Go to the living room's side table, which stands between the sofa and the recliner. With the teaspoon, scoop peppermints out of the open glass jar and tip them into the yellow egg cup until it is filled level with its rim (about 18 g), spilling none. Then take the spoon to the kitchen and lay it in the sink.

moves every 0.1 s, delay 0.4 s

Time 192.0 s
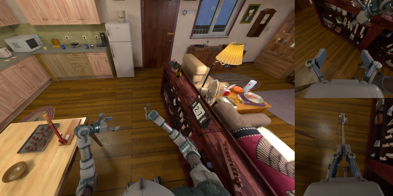C544 R497691388484580557596500527008e564675305 L435660349564550559568500426096e409692260 E491544

B566500500
B565500499
B564500499
B561500500
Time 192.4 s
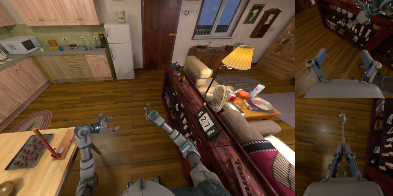C544 R496691388484580557596500527008e564675305 L435660349564550559568500426096e409692261 E491544

B558500500
B557499500
B555499500
B552500500
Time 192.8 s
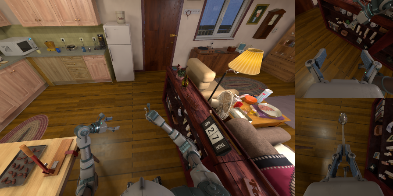C544 R497692388484580557596500527008e564675305 L435660349564550559568500426096e409692261 E491544

B549500500
B546500500
B543500500
B540500500
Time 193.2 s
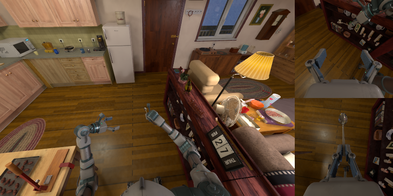C544 R497692388484580557596500527008e564675306 L435660349564550559568500426096e409692261 E491544

B536500500
B534500500
B531500500
B528500500
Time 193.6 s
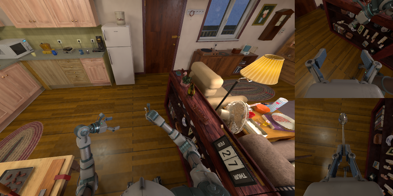C544 R497692388484580557596500527008e564675306 L435660349564550559568500426096e409692262 E491544

B524500500
B521500500
B517500500
B514500500
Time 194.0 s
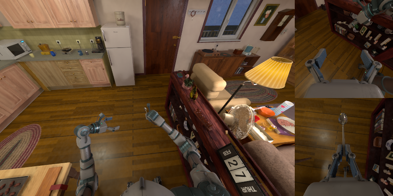C544 R497692388484580557596500527008e564675307 L435660349564550559568500426096e409692262 E491544

B511500500
B507500500
B503500500
B502500500
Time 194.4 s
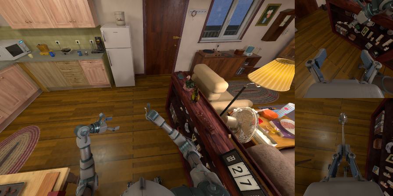C544 R497692388484580557596500527008e564675308 L435660349564550559568500426096e409692263 E491544

B504500503
B508500506
B513500510
B518500513
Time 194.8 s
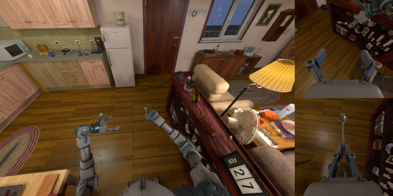C544 R497692388484580557596500527008e564675308 L435660349564550559568500426096e409692264 E491544

B522499516
B526499519
B530500523
B534500526
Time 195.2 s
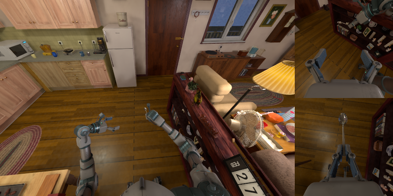C544 R496691388484580557596500527008e564675308 L435660349564550559568500426096e409692264 E491544

B538500528
B542500531
B545501534
B549501537
